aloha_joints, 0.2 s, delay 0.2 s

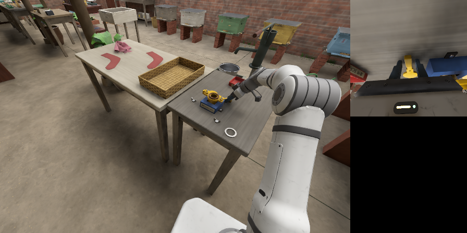R joints -10 43 73 34 56 -85, 726 221 16, 11 49 -87, -98 22 -1, 36. Torso joints 303. Base. Camera -6 189 536, 61 34 -72, 49 -87 0
[-0.174, 0.756, 1.272, 0.589, 0.978, -1.483, 0.33, 0.303, 0.000, 0.000, 0.000]

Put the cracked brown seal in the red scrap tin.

[-0.176, 0.730, 1.255, 0.572, 1.004, -1.437, 0.62, 0.303, 0.000, 0.000, 0.000]
